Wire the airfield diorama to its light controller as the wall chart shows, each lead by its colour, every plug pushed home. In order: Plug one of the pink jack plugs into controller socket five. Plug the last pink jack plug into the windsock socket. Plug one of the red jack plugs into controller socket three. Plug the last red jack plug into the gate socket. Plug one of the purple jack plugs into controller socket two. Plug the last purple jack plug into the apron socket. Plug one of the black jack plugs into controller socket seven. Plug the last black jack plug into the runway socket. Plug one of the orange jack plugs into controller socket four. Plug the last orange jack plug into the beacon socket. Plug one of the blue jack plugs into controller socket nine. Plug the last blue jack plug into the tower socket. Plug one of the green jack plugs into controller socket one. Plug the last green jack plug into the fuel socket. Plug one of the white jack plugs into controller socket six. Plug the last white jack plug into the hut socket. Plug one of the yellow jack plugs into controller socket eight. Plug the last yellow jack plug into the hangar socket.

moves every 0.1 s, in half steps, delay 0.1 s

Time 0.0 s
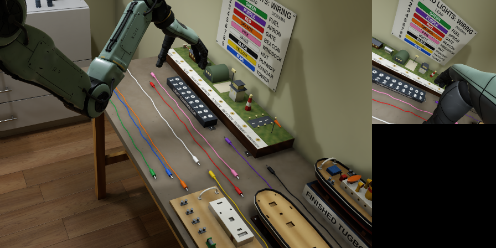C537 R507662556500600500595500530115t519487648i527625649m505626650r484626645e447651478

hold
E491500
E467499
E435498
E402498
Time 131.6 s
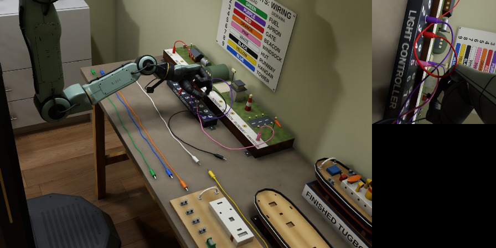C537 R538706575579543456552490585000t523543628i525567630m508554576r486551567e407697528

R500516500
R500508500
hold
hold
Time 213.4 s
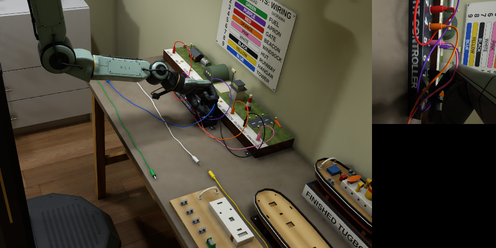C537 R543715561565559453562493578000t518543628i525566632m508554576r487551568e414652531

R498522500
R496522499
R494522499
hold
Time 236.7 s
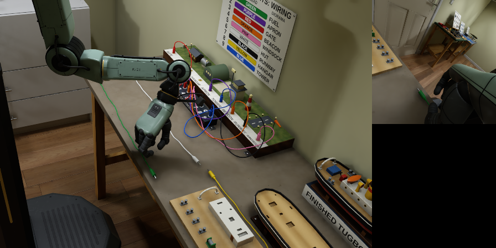C537 R493713495505600495430500429011t522535629i523578631m508552589r487548579e422651528

R489514482496522497500
R494508489498512498500
R499504496498506500500
R500502500500502500500
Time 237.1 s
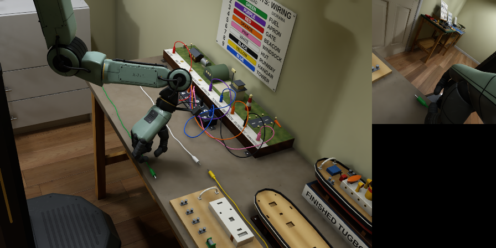C537 R491715492507600492422500438011t522535629i523578631m508552589r487548579e423651528

hold
hold
R501510494501504504500
R504524488505508509500
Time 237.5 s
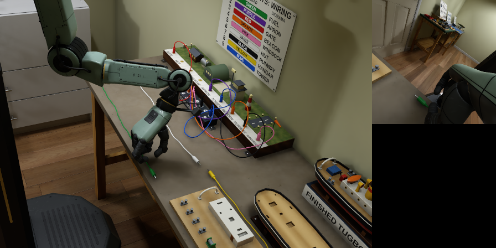C537 R491715492506600493422501438011t522535629i523578631m508552589r487548579e423651528

R508536487506510511500
R508542487506510511500
R504538490505508507500
R501530496502504502500
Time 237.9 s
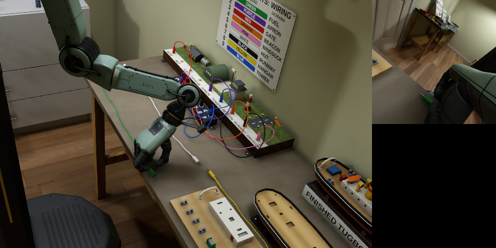C537 R492725489498600498417497445011t522535629i523578631m508552589r487548579e434649525

R498520500500502502500
R500512500
R502506500
hold
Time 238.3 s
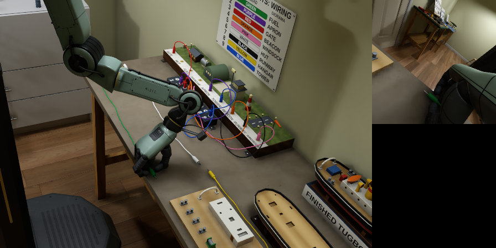C537 R492727489497600497416496445010t521536628i523578631m508552589r487548579e436648525

Rt501500501i500499500
hold
Rt501501501i500498500
Rt501504500i501495500
hold
Ri500495500
Ri500495500
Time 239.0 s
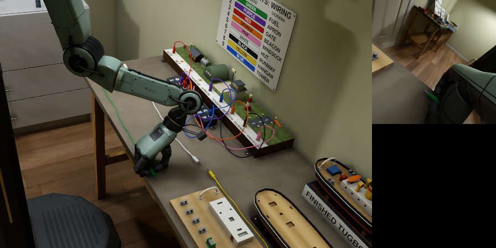C537 R492727489497600497416496445005t522539628i524574630m508552589r487548579e436648525

Rt500501501
Rt500501501i501496501
Rt500503501i501496501
Rt500499500i500500501
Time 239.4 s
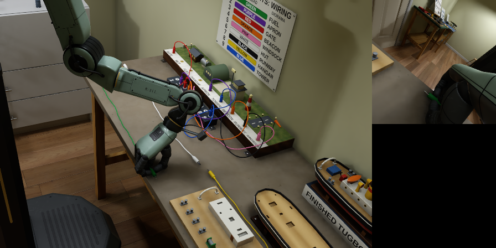C537 R492727489497600497416496445001t522540629i525569631m508552589r487548579e436648525

Rt501506497i501495497m500500499r500500499
Rt502512493i502489493m500500496r500500497
Rt502517491i503485490r500500496
Rm500500496
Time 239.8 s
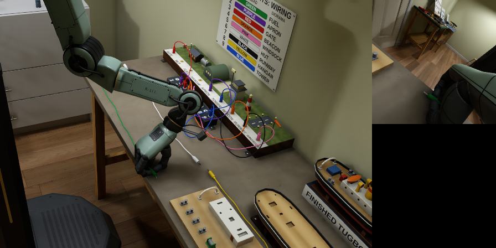C537 R492728489497600497416496445000t522542627i525567630m508553588r487548578e436648525

R500496500t502516493i502485492m500500496r500500497
R498490500i503485492m500500496r500500497
R498480500497494495500m500500496r500500497
R500470502493488493500m500500496r500501497
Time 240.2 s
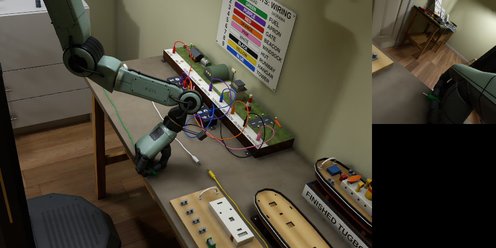C537 R492726489497600497417496445000t521543627i526566630m508553582r487548573e434649525

R501454508493482495500r500501497
R506438515495474495500i503485490m500500497r500501497
R510428526498460498500
R514424539502446502500t504515492m500501498r500501498
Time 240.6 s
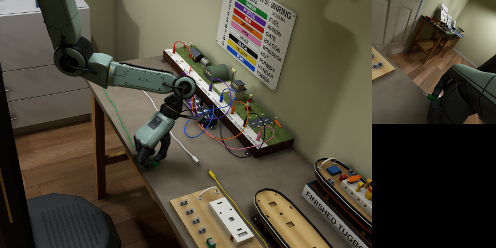C537 R493714491503600493428497431000t521543627i525567630m508553578r487550570e424651528

R513426553503436507500
R514434563504432511500
R513444569504430515500m500501499r500502499
R514454573503430519500
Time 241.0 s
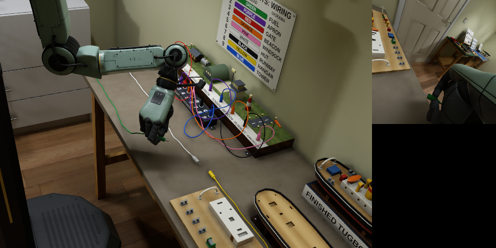C537 R496699504499600496469496405000t522543627i525566630m508554576r487550568e416652530

R515464578500432522500
R513470579498434524500
R512476583494436525500
R512482585489436527500
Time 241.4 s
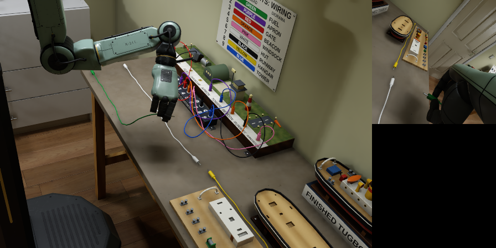C537 R498691518487599492515494401000t522543627i525566630m508554576r487552567e415652531

R512486587488440526500
R512488589486442526500
R510492589481444527500
R510494589477448527500
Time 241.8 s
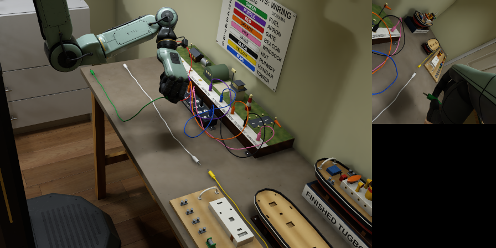C537 R500687537475593472559492420000t522543627i525566630m508554576r487552567e419651534

R508496588476448524500
R507498590474446520500
R507498590473446514500
R507500590474444512500
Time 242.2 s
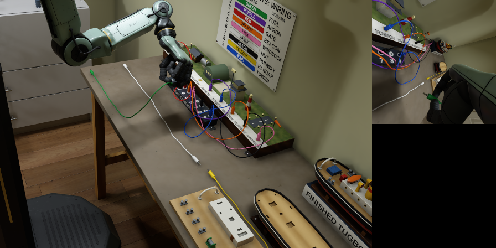C537 R502686555476579444588492452000t522543627i525566630m508554576r487552567e423650542

R507502590474442508500
R508504588473442504500
R508506588474442500500
R508508588474442498500
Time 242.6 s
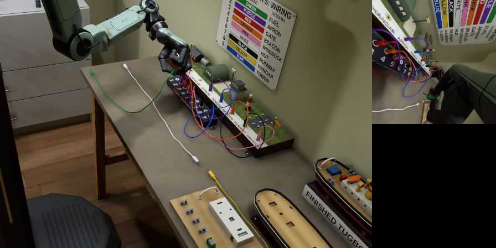C537 R505685574501563423600493496000t522543627i525566630m508554576r487552567e422649548

R508508588475440494500
R508510588477440492500
R506514586480440488500
R508520586482440487500t504515493
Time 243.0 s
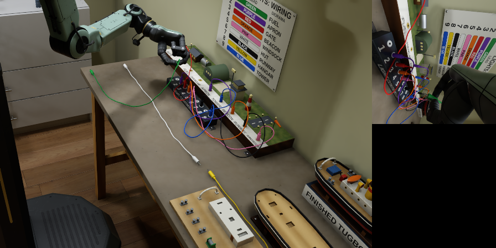C537 R508686594540546420591493541000t522543627i525567630m508554576r487552567e419649549

R508530585484442485500
R507540578487444484500
R504556561490456486500
R503570543493470491500
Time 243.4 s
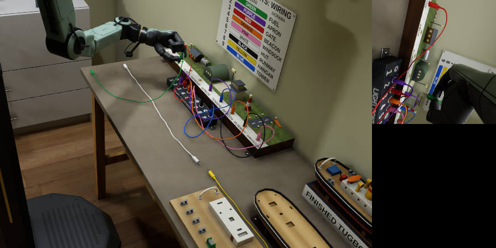C537 R511691614575529440564492576000t522543627i525566630m508554576r487552567e417650548

R502568523497482493500
R501560508
R502544502
R500528498
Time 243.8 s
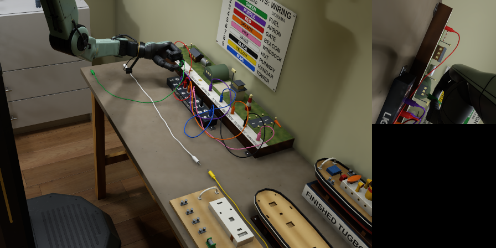C537 R512706621584522450552492585000t522543627i525566630m508554576r487552567e419648554

R500514498
hold
hold
hold
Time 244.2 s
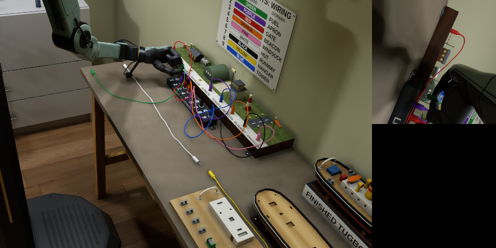C537 R512708621584522450552492585000t522543627i525566630m508554576r487552567e420648555

R500502500498500502500
R502506500493500505500
R502510500493500505500
R500510500
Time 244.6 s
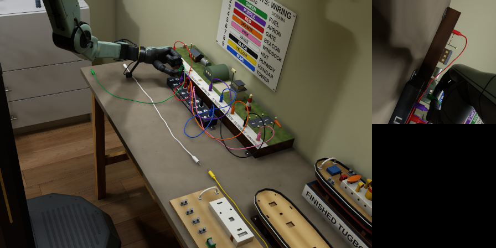C537 R512710620583523450553496585000t522543627i525566630m508554576r487552567e420648556

R500510500
R500508500
R502508500
R502506502
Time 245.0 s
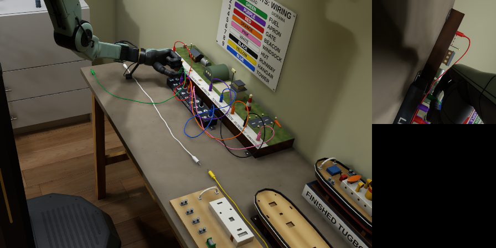C537 R512711621583523450553496585000t522543627i525567630m508554576r487552567e421647557

R500506502
R494506499500500502500
R490506496
R492508499501498504500
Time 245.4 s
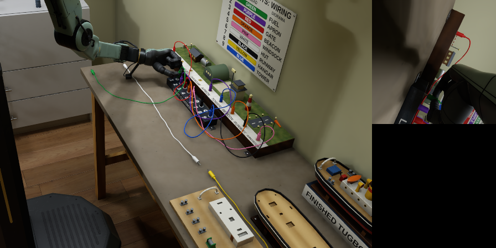C537 R512712621583523450553496585000t522543627i525567630m508554576r487552567e421647558

R495506505503498505500
R493506505503500505500
R493504503503500507500
R494504501
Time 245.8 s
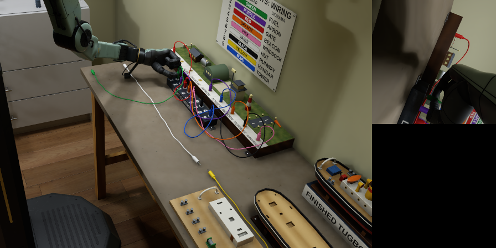C537 R511713621583527451552496585000t522543628i525566630m508554576r487552567e420647557

hold
hold
hold
hold
R498504500502500502500
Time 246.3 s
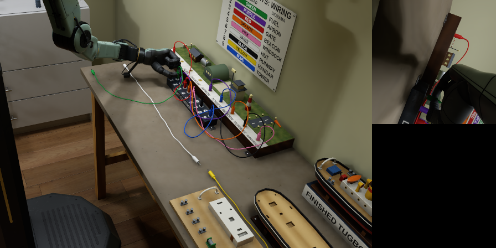C537 R510713621582528451552496585000t522543628i525566630m508554576r487552567e420648556

R496506499503500507500
R496510499505500509500
R496512497505500509500
R494514497505500509500
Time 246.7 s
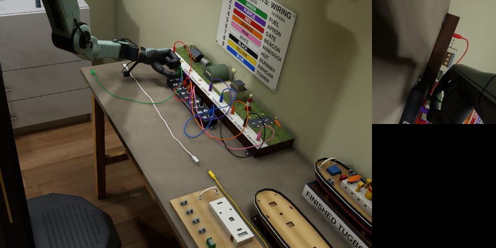C537 R510713621581533452553496585000t521543628i525567630m508554576r487552567e420648554

R497516495
R499516494t506515493i504484489
R501516494
R501516494
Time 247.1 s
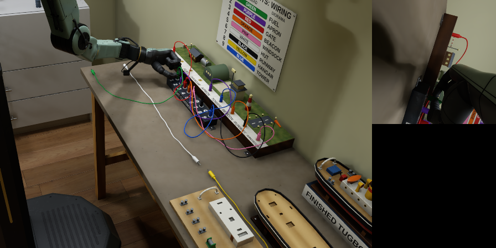C537 R510714621580536452553496585000t521543628i525567630m508554576r487552567e420648554

R500514498
R498512500
R494514499
R494516499
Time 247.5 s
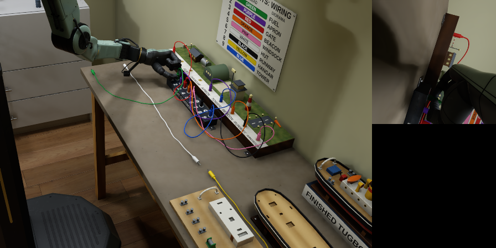C537 R511715621580536452553496585000t522543628i525567630m508554576r487552567e420648554

R494516499
Rt503516491i503484490
hold
hold
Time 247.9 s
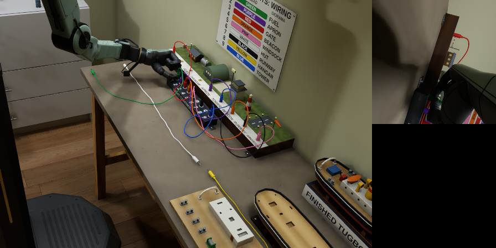C537 R511715621580536452553496585000t521544628i525567631m508554576r487552567e420648554

R494508499t503509495i501490494
R494502499t501502500i499498499
R492496501t501499500i499500499
R487490504i500500499
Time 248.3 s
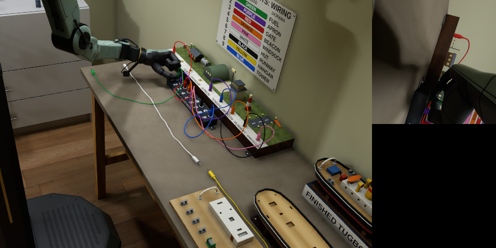C537 R510715622580537452553496585000t520543628i525568631m508554576r487552567e419648554

R480482509t501498500i500500499
R471474513501500504500t500498500i500500499
R467462515506500511500t501495500i499506500m500499505r500498504
R465452514511502518500t501492501i499509500m500499507r500499506
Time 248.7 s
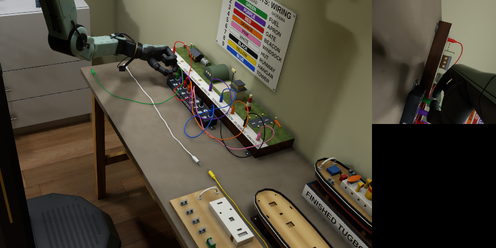C537 R505711624579539453552497585001t521542628i525569630m508554576r487552567e418649552

R449450512518508525500t501494501m500500507r500499506
R426456506525514535500i499504500m500500507r500499507
R407470501528520539500m500499506
R397484499528522539500m500499505r500498505
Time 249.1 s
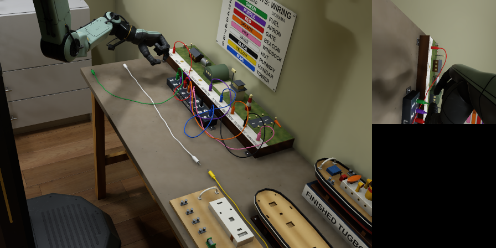C537 R490702626564563456559496581011t522535629i524577630m508553585r487550576e413651544

R395494497529522535500t500501500m500499503
R393500494529524533500m500500502
R393504494529524531500
R393508494530522529500
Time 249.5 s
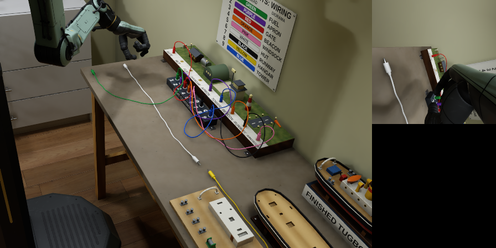C537 R465701626538586465572496569010t522536629i523577630m508552589r487548579e410652538

R393514494532522528500
R393522494532522528500
R399530495530520525500
R414534496527518521500
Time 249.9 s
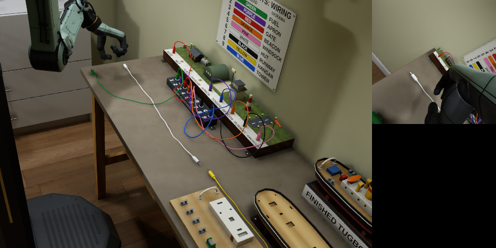C537 R441705626516597484583496556010t522536629i523577630m508552589r487548579e409652529

R432536495522514516500
R446536497518510511500
R462530500513508508500
R476522498507504507500
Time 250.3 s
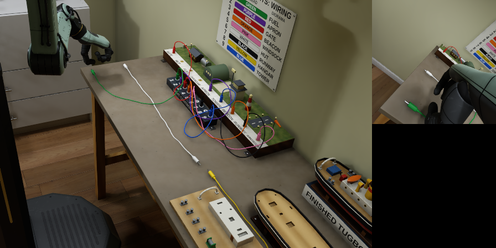C537 R425713626505600499588496547010t522536629i523577630m508552589r487548579e409652523

R488514498503502505500
R496506499
hold
hold
hold
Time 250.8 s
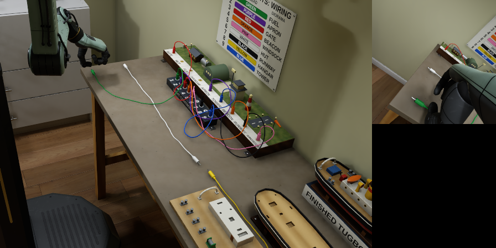C537 R423715626503600501589497546010t522536629i523577630m508552589r487548579e410652522

R497512504i500499500
R495524507502500500500t501503499i501497499m500500498r500500499
R494536511t501500500i500499500m500500501r500500501
R496542512m500500501
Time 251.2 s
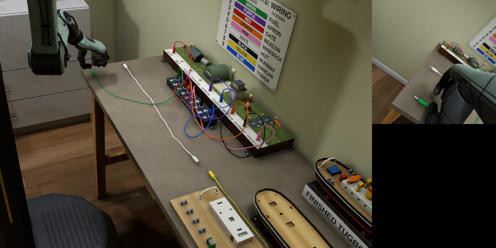C537 R422719627503600502589497546008t522537628i524576630m508552588r487548579e410652523

R497538508r500500501
R497528504
R498520500t499500500
R500512498
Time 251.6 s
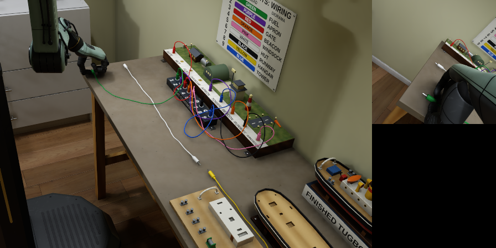C537 R422727628503600502589497546009t523536629i523576630m508552590r487548580e409652526

hold
hold
Rt500503500i500497500
Rt500504500i501495500
hold
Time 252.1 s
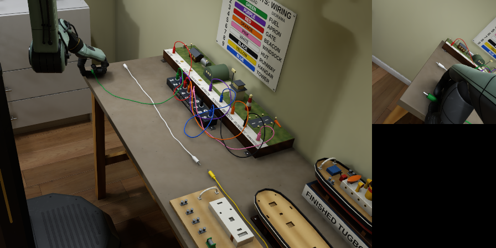C537 R422727628503600502589497546006t522538628i524574630m508552590r487548580e409652526

Ri500496501
R500502500i500496501
Rt500501501i500496501
Rt500503500i501495500
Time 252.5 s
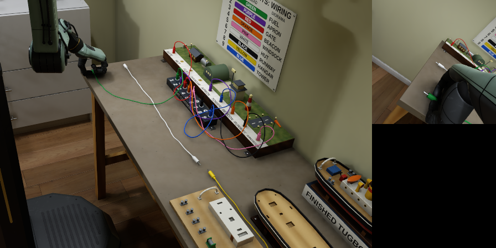C537 R422727628503600502589497546001t522540628i524569630m508552590r487548580e409652527

Rt500499500i500499500
Rt501506497i501495497m500500498r500500498
Rt502513493i502489493m500499496r500500496
Rt502518491i503485491
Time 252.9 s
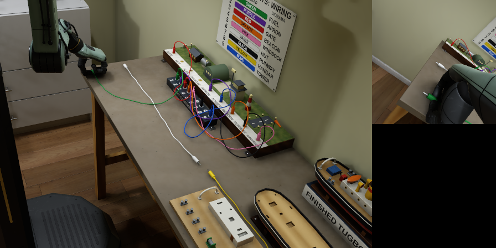C537 R422728628503600502589497546000t522541628i525567630m508552589r487548579e409652526

Rt502516492m500500496r500500496
R500498500t502516492i503485491m500500496r500500497
R500494500i503484491m500500496r500500497
R500486500m500500496r500500497
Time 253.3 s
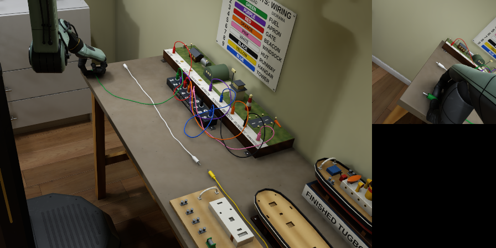C537 R422727628503600502589497546000t522544627i525567630m508552583r487548574e409652526

R500476500t503515493m500500496r500501497
R504460501498500498500
R510440500496496497500m500500497r500501497
R522424502493490495500
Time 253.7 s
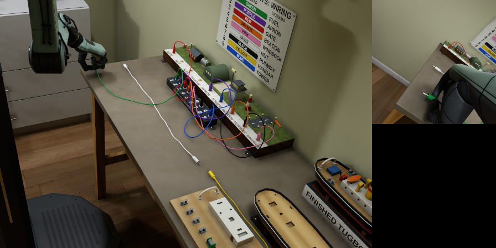C537 R422720628504600501589496546000t522544627i525567630m508552579r487549571e409652526

R538412504487482492500m500501498r500501497
R554410507484476489500
R569416510480470485500
R581430512479466480500m500501499r500501499
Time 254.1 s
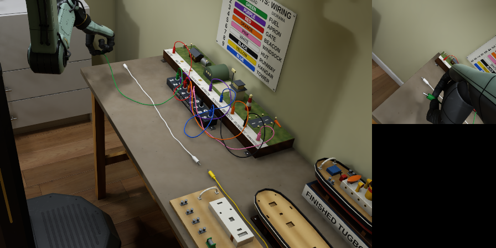C537 R432701629511599492580496560000t522544627i525567630m508553577r487550568e409652525

R591444511480464476500
R600456511480462472500
R606468512481462470500
R608480512483462469500
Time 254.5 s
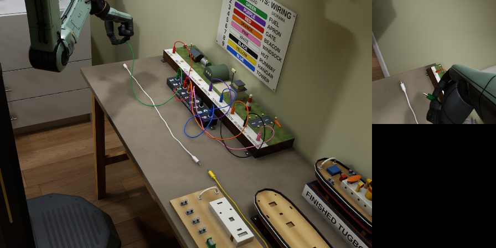C537 R454689631532593483559495581000t522544627i525567630m508554576r487551567e409652530

R608488512487460467500
R608492510491460468500
R610496510493460466500
R604500509495462467500
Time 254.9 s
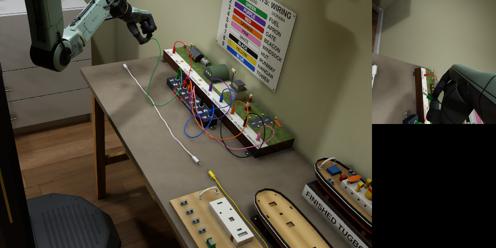C537 R483685634560579489527493596000t522544627i525567630m508554576r487551567e410652532

R592504509497468471500
R584506508500470474500
R572506508502474476500
R560506506503478480500
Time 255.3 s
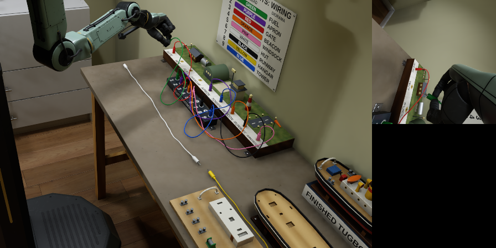C537 R501685636574567502505492600000t522544627i525567630m508554576r487551567e412652533

R554506505503480484500
R552508505503482484500
R550508506503484484500
R544510503502484486500
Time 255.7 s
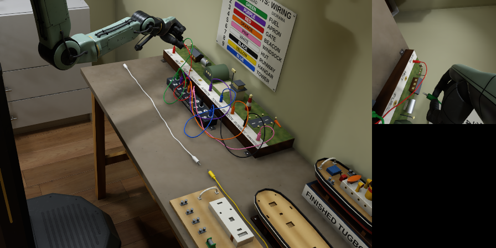C537 R515686638581556515488491599000t522544627i525567630m508554576r487551567e416651537

R540510503502486488500
R540508503504488488500
R538512502504488490500
R534520504502488490500
